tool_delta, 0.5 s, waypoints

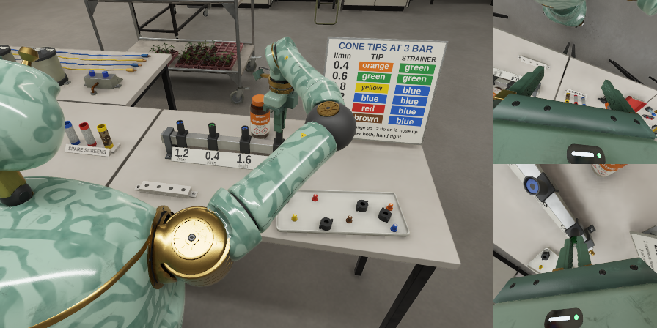R 77 537 767, -1 100 0, 54 0 84, 10. L -483 303 513, 0 100 1, -100 0 5, 110. Base. Camera 674, -2 66 75, 100 4 0

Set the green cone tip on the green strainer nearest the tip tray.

R500501502500500500512 L500500500
